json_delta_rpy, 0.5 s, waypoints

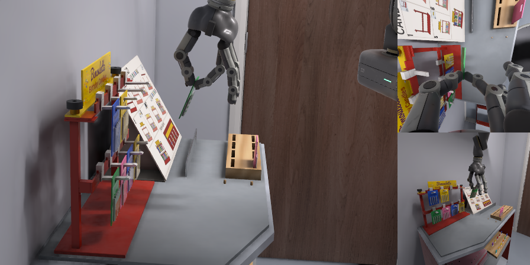R 534 -123 302, 24 -16 -96, -92 29 -27, 0, tips 0 -12 175, 30 96 176, 0 9 177, -30 95 176. Base. Camera 775 1271 564, -17 -95 -27, -99 17 4

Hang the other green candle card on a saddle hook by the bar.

{"arm": {"position": {"x": 103.6, "y": 93.5, "z": 2.3}, "rotation": {"roll": -0.1, "pitch": -2.0, "yaw": -0.7}, "thumb": {"thumb_x": 0.0, "thumb_y": 8.0, "thumb_z": -3.1}, "index": {"index_x": 0.0, "index_y": 0.5, "index_z": -0.6}, "middle": {"middle_x": 0.0, "middle_y": -13.1, "middle_z": -5.9}, "ring": {"ring_x": 0.0, "ring_y": 0.1, "ring_z": -0.1}}, "base": {"forward": 0.1, "left": 0.0, "turn_left": 0.0}}
